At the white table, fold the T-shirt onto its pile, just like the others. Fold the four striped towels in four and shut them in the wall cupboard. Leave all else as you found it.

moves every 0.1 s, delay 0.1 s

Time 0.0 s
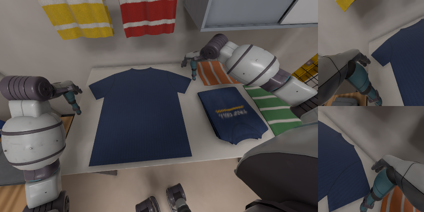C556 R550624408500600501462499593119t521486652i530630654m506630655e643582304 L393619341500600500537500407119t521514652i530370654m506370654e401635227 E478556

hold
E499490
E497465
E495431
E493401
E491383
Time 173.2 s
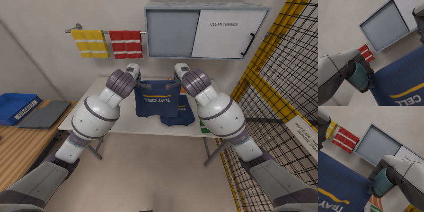C546 R527589393498585553497447585008t521535654i530563655m503563656e605626289 L470590391498585553503553415007t520466653i530440654m504437656e395627288 E500546

B494467503
B494469502
B494471502
B495473502
B495474502
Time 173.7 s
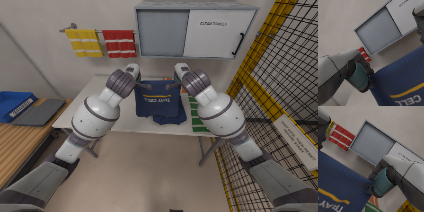C546 R527589393498585553497447585008t521535654i530563655m503563656e604626289 L470589392498585553503553415007t520466653i530440654m504437656e394627288 E500546

B495476502
B496479502
B496481501
B497483501
B497485501
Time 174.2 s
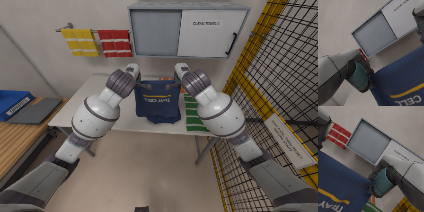C546 R527589393498585553497447585008t521535654i530563655m503563656e605626289 L470589392498585553503553415007t520466653i530440654m504437656e395627288 E500546

B498487501
B498490501
B498492501
B499494500
hold
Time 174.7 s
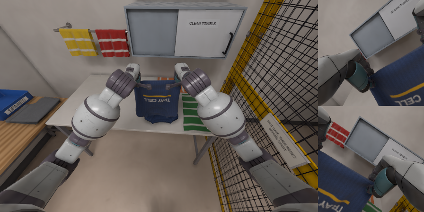C546 R527589393498585553497447585008t521535654i530563655m503563656e605626289 L470589392498585553503553415007t520466653i530440654m504437656e395627288 E500546

hold
hold
hold
hold
hold
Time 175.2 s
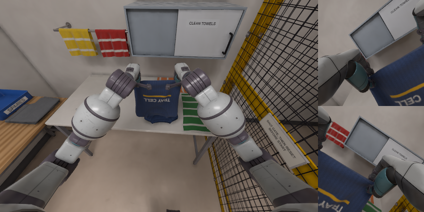C546 R527589393498585553497447585008t521535654i530563655m503563656e606626289 L470589391498585553503553415007t520466653i530440654m504437656e395627288 E500546

hold
hold
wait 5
R500500500
hold
R502502497 L502502497
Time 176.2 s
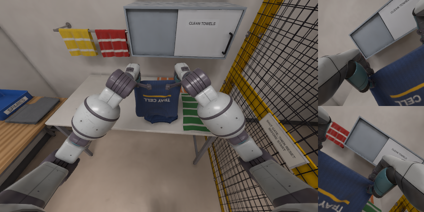C546 R527589393498585553497447585008t521535654i530563655m503563656e605626289 L470589391498585553503553415007t520466653i530440654m504437656e395627288 E500546

R505504494499500500500 L505504492499500500500
R508510491498499500500 L508510487498499500500
R510515490498498500500 L510515485498498500500
R509522492498499500500 L509521489498498500500
R505524497497499500500 L505524496497499500500
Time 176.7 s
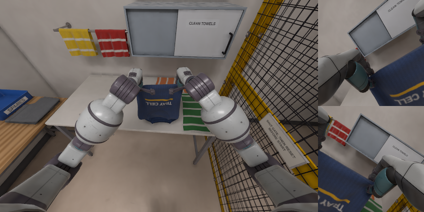C546 R531596389497586550496450586008t522535654i530563655m503563656e610628283 L474596386498587550505550414007t520466653i530440654m504437656e398631284 E500546

R501526504496499499500 L500526503497500501500
R499524510497500499500 L498524509497500500500e498502495
R498521517497500500500 L498521517496500500500e500499502
R499517524496500500500 L498516524496500500500e504496508
R499514527497500500500 L499514528497500500500e505496510
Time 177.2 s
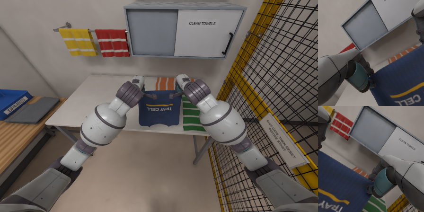C546 R531608395498590544495456590008t522534654i530563655m503563656e609629282 L474608392497590544505544410007t520466653i530440654m504437656e399632283 E500546

R499515527497500500500 L499515527497500499500t505462487e505496509
R499517525497500500500 L498517525496500499500
R499515523497500500500 L498516523497500500500
R499519521497500500500 L498519521497500500500
R499520521497500500500e495497509 L499520521497500499500
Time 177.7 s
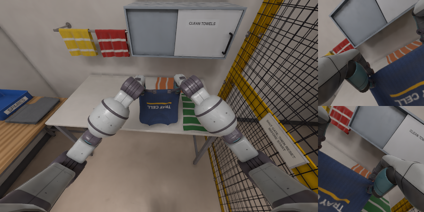C546 R530617408498593538495462592008t522534654i530563655m503563656e604628288 L473618405497593537506538407007t520466653i530441654m504437656e402630288 E500546

R499520521497500499500 L498520522497500499500
R499521521497500499500 L498521522497500500500
R499521521497500500500 L498521521497500500500
R499521521497500500500 L499521520498501499500
R499520521497500500500 L499520520497501499500
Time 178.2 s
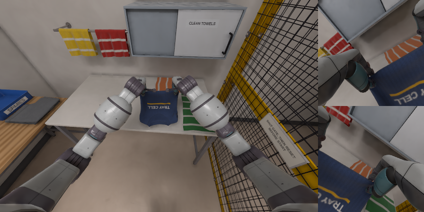C546 R529629419498595531495469595008t522534654i530563655m503563656e599627293 L472630416498595532506532405007t520466653i530441654m504438655e406630291 E500546

R499520520497500500500 L499520521497500500500
R499520521497499500500 L499520522497500500500e507494511
R499522521496500500500 L499522521496500500500e506494511
R499521521496500500500 L498521521496500499500
R499520521496500499500 L498521520496500499500
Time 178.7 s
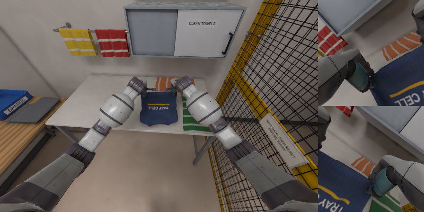C546 R528641430498597524495476597008t522534654i530563655m503562655e592625299 L472641427498597524506524403007t520467654i530441654m504438655e410627297 E500546

R500520520496500499500 L498521520496500499500
R499520520496500500500 L499520521496500500500
R500522520496500500500 L499521520496500500500
R499522520496500500500 L499522520496500500500
R499522519495500500500 L498522519495500499500
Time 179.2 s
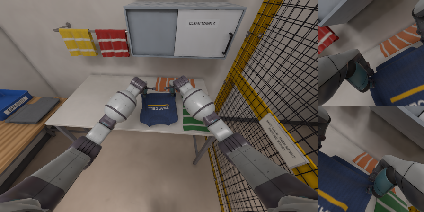C546 R528652441499599516494484599008t522534654i530562655m503562655e584621306 L471653438499599516506516401007t520467654i530441654m504438655e417624304 E500546

R499523519495500499500 L498523519495500499500
R500522518495500499500 L499522518495500499500
R500521516495500500500 L499521516495500500500
R500516513496500500500 L499516513496500500500
R500510509497500500500 L500511509497500500500
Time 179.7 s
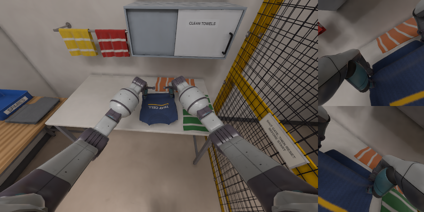C546 R527664449499600506494494600008t522534654i530562655m504562655e575616314 L470665446500600506506506400007t520467654i530441654m504438655e425619311 E500546

R501505504 L499505504
hold
hold
R500499500
hold
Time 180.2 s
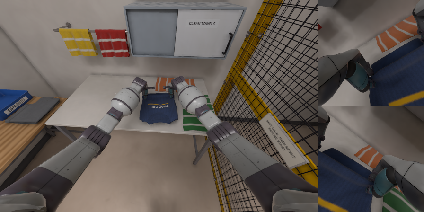C546 R528665451499600505494495600008t522534654i530562655m504562655e574615316 L470666447500600505506505400007t520467654i530441654m504438655e426618312 E500546

R500500501 L500500501
R501499502502500500500 L501499503502500500500
R502498505504500500500 L502498505504500500500
R503498507507500500500e506502497 L502498507507500501500
R502497508509500500500 L502496508510500501500
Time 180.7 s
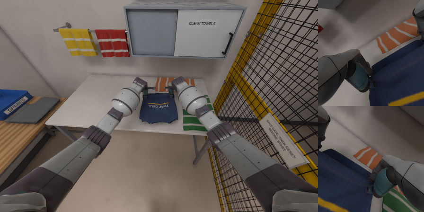C546 R528665453499599511494489599008t522534654i530562655m504562655e575615315 L471665449499599511506511401007t520467654i530441654m504438655e426619312 E500546

R503498507511500500500 L502497507511500501500
R502499505511500501500 L502499506511500501500
R501499503511499501500 L501500504511500500500
R501499502511499501500 L500500501511501500500
R500503499511500501500 L500501499512500501500e494511486
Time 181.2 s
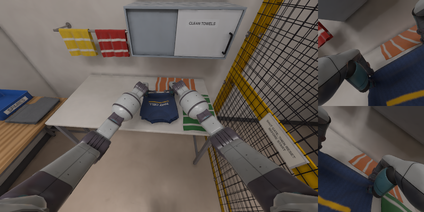C546 R529664456498595532494468595008t522534654i530562655m503562655e578621309 L472664453498595532506532406007t520466654i530441654m504438655e425624306 E500546

R500502499512500501500 L500502499512500501500
R500503498512500500500 L499502499511500501500
R500504498510500500500 L499505498509500501500
R499507496 L500507496506500501500
R500507496503500500500 L500507496
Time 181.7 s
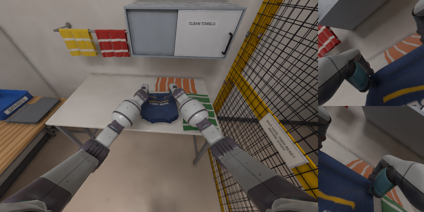C546 R529665456497589546495454589008t522534654i530563655m503562656e577628302 L472666452497589546505546411007t520466654i530440654m504437656e424630300 E500546

R500507496 L500507496
R500506496 L499506497
R500503498500500500500 L499504498
hold
hold
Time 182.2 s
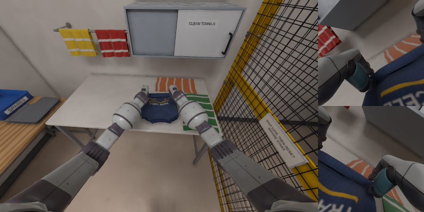C546 R529667455497588547495453588008t522534654i530563655m503562656e577629300 L472668451497588547505547412007t520466654i530440654m504437656e424631298 E500546

hold
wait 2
R501501501499500500500t503534488i498480491m503491494 Lt505467489i498516492m503509494
R501501501498500500500t501516495i500501499m501509499 L500501501498500500500t503485496i499496500m501492499
R501501502497500500500t500494499i499521501m501521500 L500501502497500500500t501507499i499477501m501476499
R500501502496500499500t499484500i498527500m501525500 L500500503496500500500t501516500i499469500m501473499
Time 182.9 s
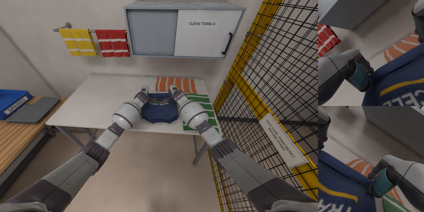C546 R529667455497589545495455589016t522537652i531572656m504574655e577628301 L472668451497589545505545411015t521463652i530430656m505426655e424630299 E500546

R500500503495500499500t499480500i498524498m502519498 L500499503495500499500t501520500i499472498m502478498
R500499503494500500500t499483500i498517497m501515498 L500498503494500499500t501517500m501488499
R500500503494500500500t499486500i499507499m500507499 L500501502494500500500t500513500i500495499m500496500
R500501503495500500500i500501500 L500501503494500500500i500501501
R500501503495500499500m500500501 L500501503495500500500t500508501
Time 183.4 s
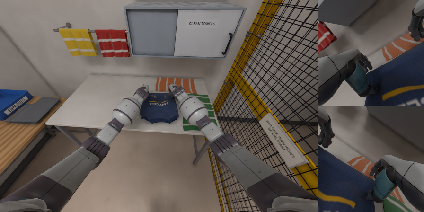C546 R529667456498594535495465594058t522519652i529597654m506596654e577624307 L472668453498594534506535406058t522482652i530403655m506404654e425626304 E500546

R500501503494500499500 L500501503495500500500
R500500503494500500500t499494501 L500500503495500499500t500505501
R500499504495500500500 L500500504495500499500t500504501
R500500504495500500500t499497501 L500500504494500500500
R501499504495500500500 L500499504494500500500t499501500
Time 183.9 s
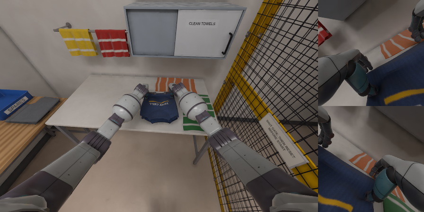C546 R529667457498597526494474596060t521516653i529596654m506596655e575619312 L472668454498597526506526404059t522484653i530404655m506404654e426622309 E500546

R501499504495500499500t500499500 L500499504495500500500
R500500504495500499500t500501500 L500500504495500500500t499499500
R500499505495500500500 L500499505495500499500t500499500i500502500
R500499505495500500500t500502500 L499499505495500499500t501491499i500506499m500502499
R500500504495500500500t500503500 L500500504495500500500t501485498i500510498m500505499
